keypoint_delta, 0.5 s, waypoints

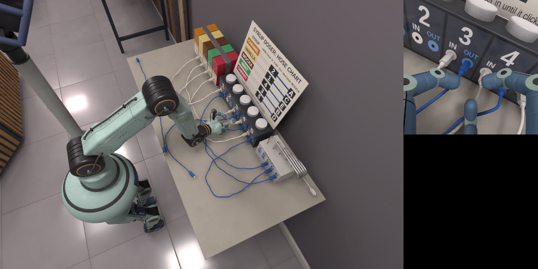R 135 1009 659, 74 34 58, 55 19 -81, 33, tips 0 -24 133, 21 12 132, -23 13 133. Base. Camera 1086, 0 87 49, 100 1 0

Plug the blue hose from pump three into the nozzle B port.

R412464493541569381500535373i500500500m502499500 B500500500
